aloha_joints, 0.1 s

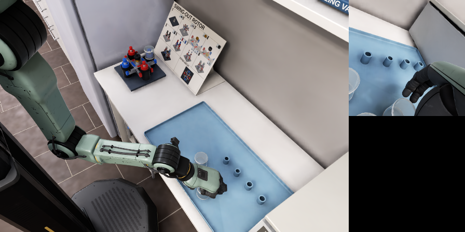R joints 52 -8 112 6 -67 -9, 385 -324 58, 1 0 -100, 73 -68 1, 64, tips 19 14 148, 30 98 150, 9 97 149, -13 48 79. Torso joints 684. Base. Camera 91 -565 949, 36 51 -79, 81 -59 -2
[0.903, -0.135, 1.953, 0.105, -1.170, -0.163, 0.55, 0.019, 0.014, 0.148, 0.030, 0.098, 0.150, 0.009, 0.097, 0.149, -0.013, 0.048, 0.079, 0.684, 0.000, 0.000, 0.000]

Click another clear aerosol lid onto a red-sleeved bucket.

[0.903, -0.140, 1.943, 0.106, -1.153, -0.163, 0.56, 0.019, 0.014, 0.148, 0.030, 0.098, 0.150, 0.009, 0.097, 0.149, -0.013, 0.048, 0.079, 0.684, 0.000, 0.000, 0.000]
